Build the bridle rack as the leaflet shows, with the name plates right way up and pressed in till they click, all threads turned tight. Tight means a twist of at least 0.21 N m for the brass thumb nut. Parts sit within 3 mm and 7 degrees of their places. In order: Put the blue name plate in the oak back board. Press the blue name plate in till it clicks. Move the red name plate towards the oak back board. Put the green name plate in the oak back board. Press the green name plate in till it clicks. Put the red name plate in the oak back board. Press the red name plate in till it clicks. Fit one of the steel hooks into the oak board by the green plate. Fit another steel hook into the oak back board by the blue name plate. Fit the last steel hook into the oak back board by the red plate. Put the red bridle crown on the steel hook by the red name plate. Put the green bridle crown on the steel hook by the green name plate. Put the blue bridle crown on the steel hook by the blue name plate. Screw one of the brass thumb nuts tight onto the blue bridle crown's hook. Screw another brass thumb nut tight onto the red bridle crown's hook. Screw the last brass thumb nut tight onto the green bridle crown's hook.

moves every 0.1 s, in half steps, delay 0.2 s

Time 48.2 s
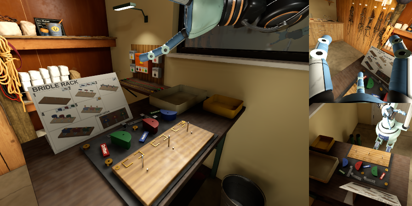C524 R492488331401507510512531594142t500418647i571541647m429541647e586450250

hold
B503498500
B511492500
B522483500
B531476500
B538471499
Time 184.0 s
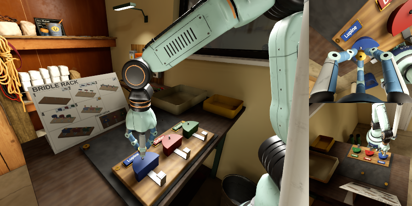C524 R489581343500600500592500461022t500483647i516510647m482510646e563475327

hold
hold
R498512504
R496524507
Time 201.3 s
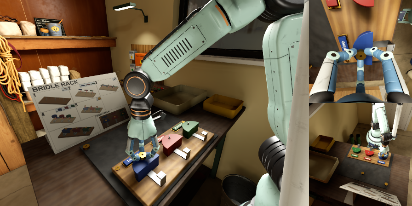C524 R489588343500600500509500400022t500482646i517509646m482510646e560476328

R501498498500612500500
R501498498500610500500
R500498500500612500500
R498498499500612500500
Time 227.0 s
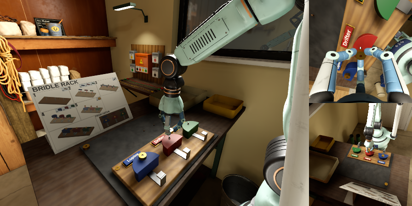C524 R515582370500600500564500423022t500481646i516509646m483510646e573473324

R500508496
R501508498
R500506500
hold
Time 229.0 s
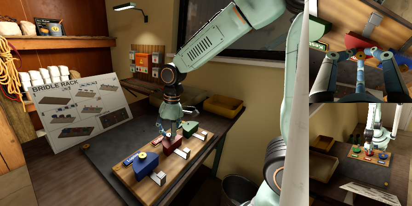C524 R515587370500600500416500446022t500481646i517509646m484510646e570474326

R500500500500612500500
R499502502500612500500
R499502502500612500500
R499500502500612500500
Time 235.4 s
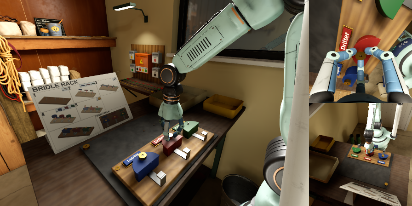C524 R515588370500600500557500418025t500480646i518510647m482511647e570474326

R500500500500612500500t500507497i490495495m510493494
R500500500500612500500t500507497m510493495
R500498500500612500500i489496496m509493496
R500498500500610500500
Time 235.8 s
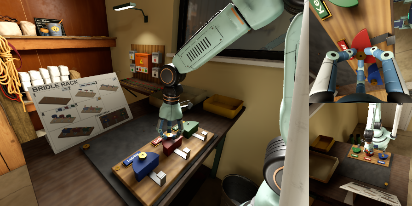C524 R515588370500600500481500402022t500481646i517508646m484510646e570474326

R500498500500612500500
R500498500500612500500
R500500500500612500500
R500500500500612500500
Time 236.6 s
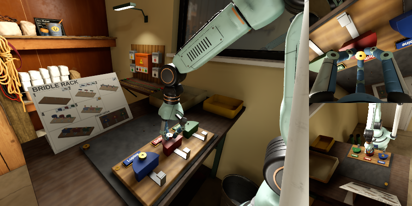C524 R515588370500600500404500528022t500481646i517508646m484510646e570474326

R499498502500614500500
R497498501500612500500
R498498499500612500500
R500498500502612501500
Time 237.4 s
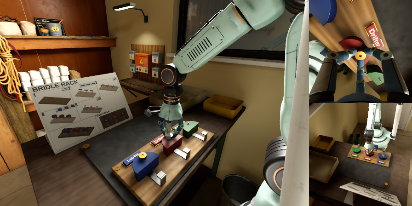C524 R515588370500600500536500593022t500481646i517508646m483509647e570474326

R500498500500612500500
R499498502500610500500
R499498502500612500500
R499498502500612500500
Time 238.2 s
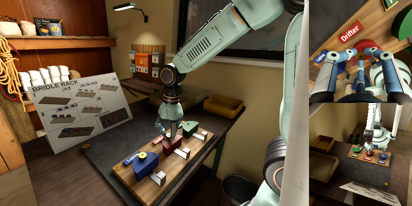C524 R515588370500600500592500460022t500482646i517509646m483511647e570474326

Rt500504498i493497497m507496496
hold
Ri493497497
Rm507496497
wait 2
Rt500502499i497498498m504498498
R500498500500490500500t500501500i500499500m500500499
R500498500500450500500t500498500i502501500m498501500
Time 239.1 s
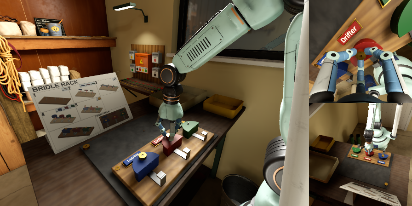C524 R515588370500600500590500456022t500481646i517509646m483511647e570474326

R500498500500410500500t500496500i503502500m497502500
R500498500500394500500
R500500500500390500500i502501500
R500500500500388500500t500498500i502501500
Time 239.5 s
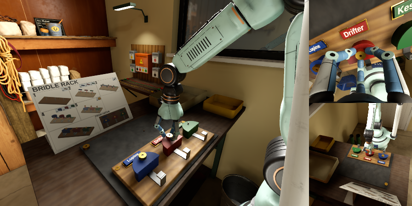C524 R515588370500600500600500500028t500478646i519511646m480512647e570474326

R500500500500388500500i501501500m499500500
R500500500500388500500
R502500501500388500500
R502500501500390500500
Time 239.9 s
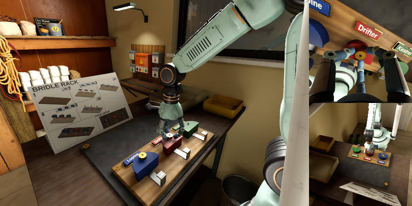C524 R515587370500600500567500574032t500476646i521512646m479513647e570474326

R500500500500390500500t500499501
R500500500500388500500
R500500500500388500500
R500500500500388500500
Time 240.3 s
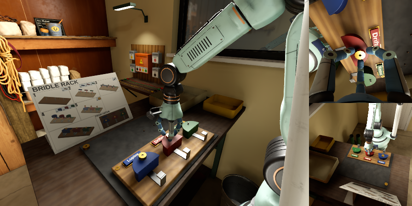C524 R515587370500600500491500600033t500475647i521512646m479513647e570474326

R500500500500388500500
R500500500498388499500
R500500500498388499500
R500500500500388500500
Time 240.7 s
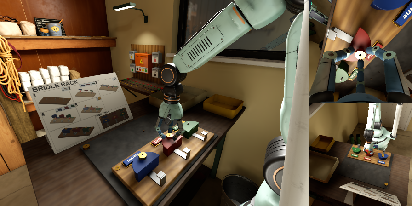C524 R515587370500600500420500560033t500475647i521512646m479513647e570474326

R500500500500388500500
R500500500500388500500
R500500500500388500500
R500500500500388500500
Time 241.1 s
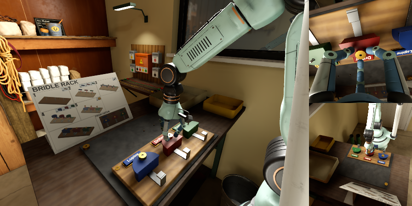C524 R515587370500600500402500481033t500475647i521512646m479513647e570474326

R500500500500388500500
R500500500500390500500
R500500500500388500500
R500500500500388500500
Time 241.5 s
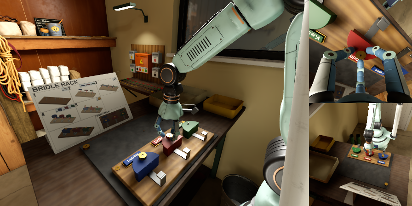C524 R515587370500600500448500414033t500475647i521512646m479513647e570474326

R500500500500390500500
R500500500500388500500
R500500500500394500500
R500500500500434500500
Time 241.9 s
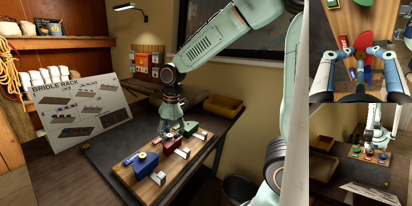C524 R515587370500600500528500404033t500475647i521512646m479513647e570474326

hold
hold
R500500500500500500500
hold
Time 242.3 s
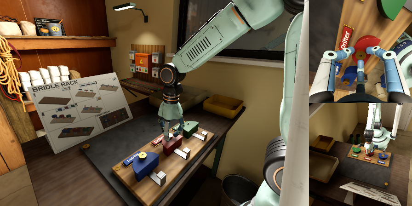C524 R515587370501600500563500423033t500475647i521512646m479513647e570474326

Rt500506500i496498500m504497500
hold
R500500500500502500500t500506500i496498500m504497500
R500500500500506500500t500505500i496498500m505497500
R500500500500514500500t500503499i497498499m503498499
R500500500502554501500t500506497i493496496m507496496
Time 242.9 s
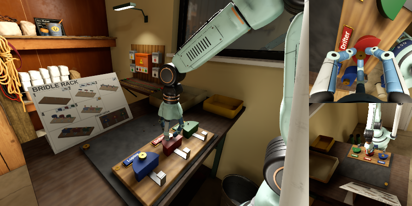C524 R515587370501600500563500422025t500481647i518510647m482510647e570474326

R500500500502596501500t500508495i489494494m511493493
R500500500500614500500t500508496
R500500500500618500500i489495495m510493495
R500498500500620500500m509493495
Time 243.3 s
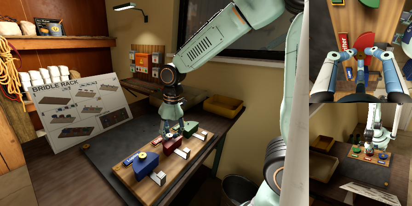C524 R515588370500600500518500402022t500482646i518509646m484510646e570474326

R500498500500620500500i489496495
R500498500500620500500
R500498500500622500500
R500498500500622500500
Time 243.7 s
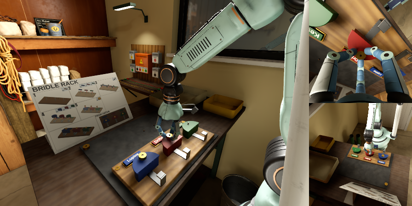C524 R515588370500600500435500424022t500482646i518509646m484510646e570474326

R500498500500620500500
R499498502502618501500
R499498502502620501500
R500498500500620500500
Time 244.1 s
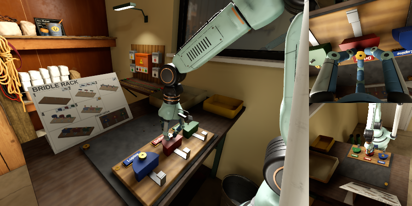C524 R515588370500600500400500503022t500482646i518509646m484510646e570474326

R500498500500622500500
R499498502500620500500
R499498502500618500500
R499498502502620501500
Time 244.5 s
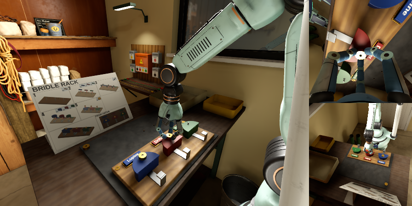C524 R515588370500600500440500580022t500482646i517509646m484510646e570474326

R500498500502620501500
R500498500500620500500
R499498502500622500500
R499498502500620500500
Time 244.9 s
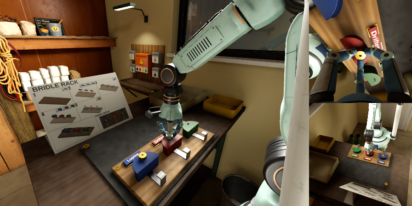C524 R515588370500600500525500597022t500481646i517509646m483510646e570474326

R500498500502620501500
R500498500502620501500
R500498500500620500500
R500498500500620500500
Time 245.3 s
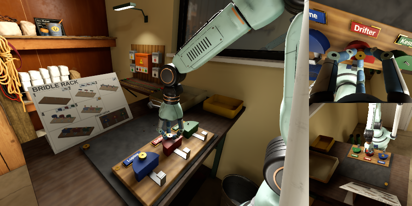C524 R515588370500600500591500541022t500482646i517509646m483510646e570474326

R499498502500612500500m509492495
R500498500500570500500
R500498500500526500500
hold
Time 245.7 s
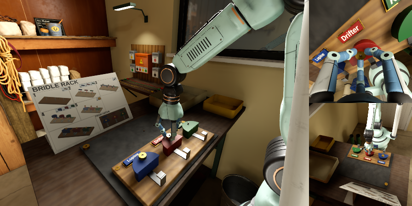C524 R515588370500600500594500467022t500482646i517510646m483510646e570474326

hold
R500498500500498500500t500506498i493496497m508495497
R500498500500488500500t500502499i497499499m503498499
R500498500500450500500t500499500i501501500m499501500
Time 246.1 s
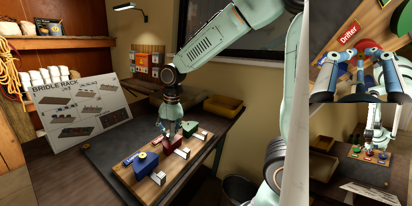C524 R515588370500600500590500457022t500482646i517510646m482509646e570474326

R500498500500412500500t500497500i503501500m497502500
R500498500500392500500t500496500i504501500m497503500
R500500500500388500500i503501500
R500500500500388500500t500497500m499501500
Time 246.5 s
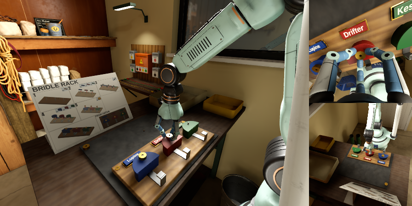C524 R515587370500600500600500500027t500479647i518511646m480510647e570474326

R501500498500388500500
R501500498500388500500
R500500500500388500500t500499500i501501501
R500500500500388500500m500501500
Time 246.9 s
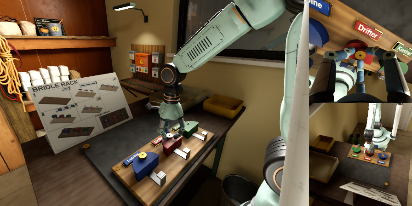C524 R515587370500600500567500575032t500476647i520512646m479512647e570474326

R500500500500388500500
R500500500500388500500
R500500500500388500500
R500500500500390500500
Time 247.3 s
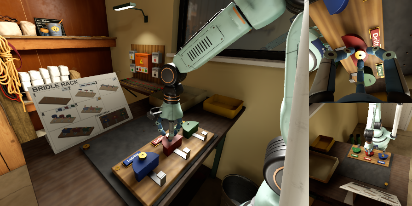C524 R515587370500600500489500599033t500475647i521513647m479513647e570474326

R500500500500388500500
R500500500501388498500
R500500500501388498500
R500500500500388500500
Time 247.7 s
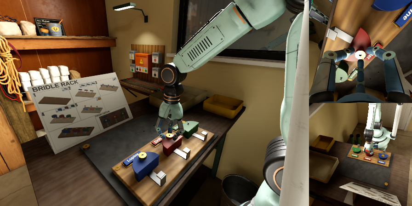C524 R515587370499600500419499559033t500475647i521513647m479513647e570474326

R502500501498390499500
R502500501500388500500
R499500502500388500500
R500500500500390500500
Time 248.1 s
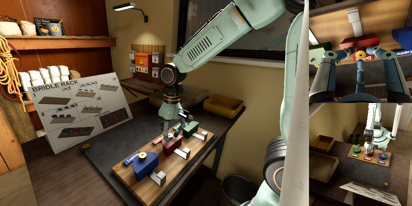C524 R515587370500600500402500480033t500475647i521513647m479513647e570474326

R500500500500390500500
R500500500500388500500
R500500500500388500500
R498500499500388500500
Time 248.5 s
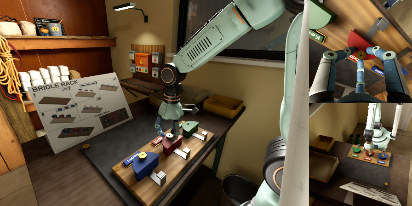C524 R515587370500600500449500414033t500475647i521513647m479513647e570474326

R500500500500388500500
R500500500500388500500
R500500500500396500500
R500500500500434500500
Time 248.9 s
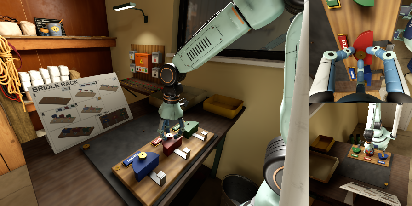C524 R515587370500600500530500405033t500475647i521513647m479513647e570474326

hold
hold
hold
hold
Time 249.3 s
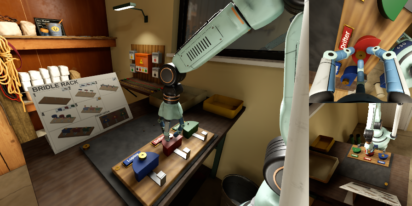C524 R515587370500600500564500423033t500475647i521513647m479513647e570474326

hold
R500502500
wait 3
Rt500505500i495497500m505497500
R500500500500502500500
R500500500500504500500t500505500i495497500
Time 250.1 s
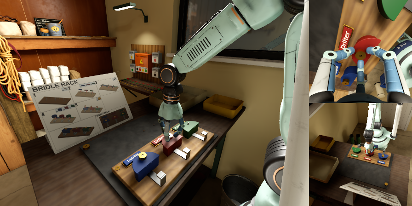C524 R515588370500600500564500423033t500475647i521513647m479513647e570474326

R500500500500512500500t500501499i498499499m501499499
R500500500500550500500t500504498i495497497m505497497
R500500500500590500500t500506497i492495496m508495496
R500500500502608501500i491496496
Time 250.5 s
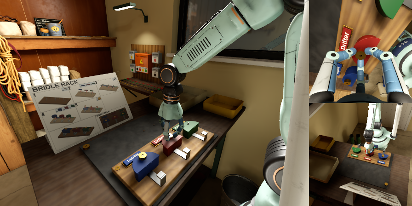C524 R515588370500600500557500418024t500480647i517510647m482511647e570474326

R500500500500610500500t500506498i490496496m509494496
R500498500500610500500i489496495m509493495
R499498502500610500500t500507497m510493495
R497500501500614500500i488496495
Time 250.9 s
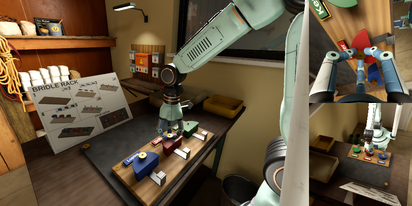C524 R515588370500600500482500402022t500481646i517508646m484511646e570474326

R497500501500612500500
R499498502500612500500
R500498500500610500500
R499498502500612500500
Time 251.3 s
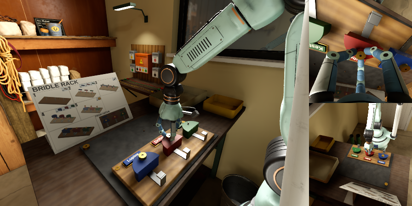C524 R515588370500600500415500448021t500482646i517508646m484510646e570474326

R499498502500612500500
R499498502500612500500
R499498502500614500500i487497494m509492495
R499498502500614500500
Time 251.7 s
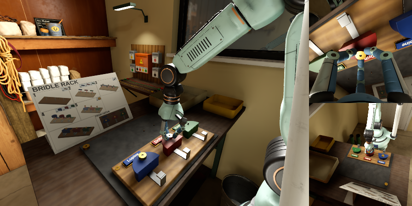C524 R515588370500600500404500527021t500482646i517508646m484510646e570474326

R499498502500612500500
R500498500502610501500
R500498500502610501500i488498495m509494495
R500498500500610500500
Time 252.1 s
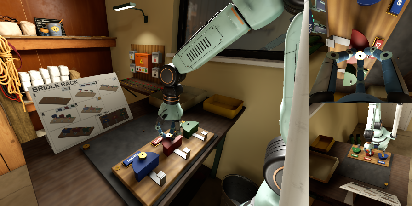C524 R515588370500600500457500590021t500481646i517508646m484510646e570474326

R499498502500612500500
R502498501500612500500
R502498501500612500500
R500498500500612500500
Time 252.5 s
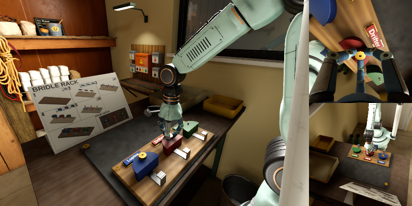C524 R515588370500600500537500593021t500481646i516509646m483510646e570474326

R500498500500612500500
R500498500500612500500
R500498500500614500500
R500498500500612500500
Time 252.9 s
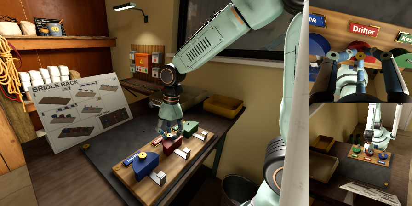C524 R515588370500600500594500535021t500482646i516509646m483510646e570474326

R500498500500604500500
R500498500501564498500
R501498498501524498500m511493494
hold
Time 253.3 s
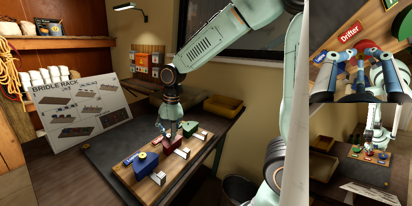C524 R515588370500600500592500460021t500482646i516509646m483510646e570474326

Rt500505498i491498496m509494496
Rt500504499i493498497m507496497
R498498499500498500500t500501499i497499499m503498499
R500498500500488500500t500499500i501500500m499500500
R500498500500450500500t500497500i502501500m497501500
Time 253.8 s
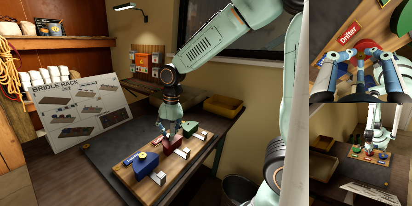C524 R515588370501600500590500456022t500481646i516509646m483510646e570474326

R500498500500410500500t500497500i503502500m497502500
R500500500500392500500
R501500498500388500500
R501500498500388500500t500499500i502501500
